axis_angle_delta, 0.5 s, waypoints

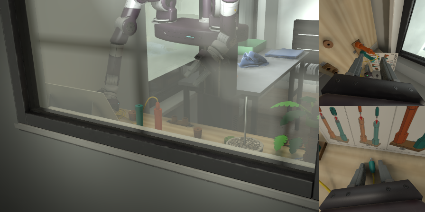R 498 -159 20, 50 34 -79, 55 -83 -1, 38. L 335 242 282, 69 -26 -67, 63 -23 74, 49. Base. Camera 1567 1337 766, -65 -68 -34, -72 70 -3

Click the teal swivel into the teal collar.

right position: 0.0 -0.1 0.4; rotation: 0.28 0.40 0.87 0.5; gripper: 0.8
left position: 0.0 0.1 -0.1
base: 0.0 0.0 0.0
